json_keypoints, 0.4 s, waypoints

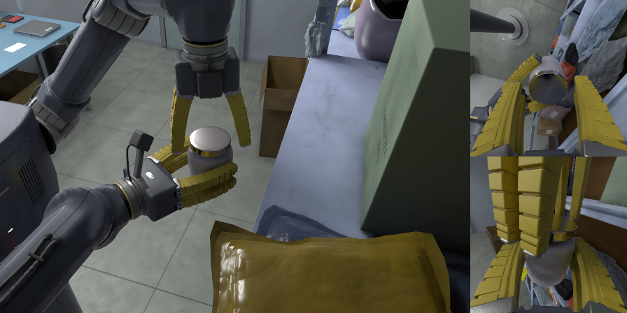R 583 9 1449, 57 82 -5, 82 -57 0, 74. L 578 -1 1495, 5 -3 -100, 91 41 3, 88. Camera 733 -470 1888, -18 74 -65, 96 26 3
{"right": {"points": [514.8, -89.4, 1454.6, 544.5, 35.9, 1448.6, 621.9, -17.9, 1448.4]}, "left": {"points": [572.4, 3.4, 1614.6, 627.4, 21.3, 1496.5, 529.3, -22.7, 1493.2]}}

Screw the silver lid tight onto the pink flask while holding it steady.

{"right": {"points": [514.7, -89.2, 1454.9, 552.2, 30.7, 1448.9, 613.9, -12.1, 1448.8]}, "left": {"points": [577.2, -0.1, 1612.7, 599.0, 26.8, 1492.7, 556.1, -26.9, 1492.6]}}
